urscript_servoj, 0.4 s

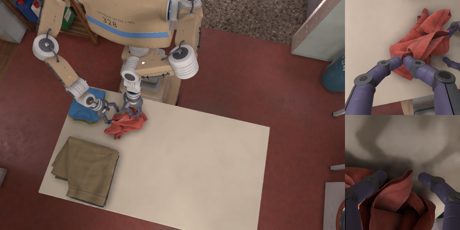R joints 86 1 -125 64 -33 18 -16, 443 -12 25, 0 39 -92, -100 0 0, 44, tips 0 -31 146, 0 30 147. L joints 108 12 -112 105 -65 -9 -99, 447 113 171, 36 -7 -93, -17 -98 0, 0, tips 0 9 146, 0 -8 147. Torso joints 555. Base. Camera 710 370 1263, -27 -6 -96, -24 97 0
servoj([1.5089, 0.0090, -2.1866, 1.1196, -0.5802, 0.3178, -0.2799]) # right
rq_move(165) # right
set_thumb([0.000, -0.031, 0.146]) # right
set_index([0.000, 0.030, 0.147]) # right
servoj([1.8922, 0.2158, -1.9592, 1.8261, -1.1295, -0.1648, -1.7225]) # left
rq_move(255) # left
set_thumb([0.000, 0.009, 0.146]) # left
set_index([0.000, -0.008, 0.147]) # left
set_torso([0.555])
set_base([0.000, 0.000, 0.0000])

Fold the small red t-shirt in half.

servoj([1.5086, 0.0037, -2.1882, 1.1028, -0.5816, 0.3298, -0.2840]) # right
rq_move(187) # right
set_thumb([0.000, -0.026, 0.146]) # right
set_index([0.000, 0.024, 0.147]) # right
set_thumb([0.000, -0.008, 0.138]) # left
set_index([0.000, 0.016, 0.135]) # left
